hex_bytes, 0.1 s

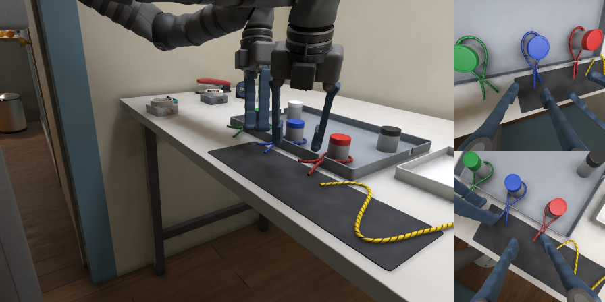R 128 176 505, 7 96 28, 95 2 -31, 50. L 67 189 626, 2 96 -27, 27 -26 -92, 50. Camera 1042, 1 38 93, 100 -2 0

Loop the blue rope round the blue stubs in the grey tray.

7EC7FA7B480E7D282298578278477283081583B985
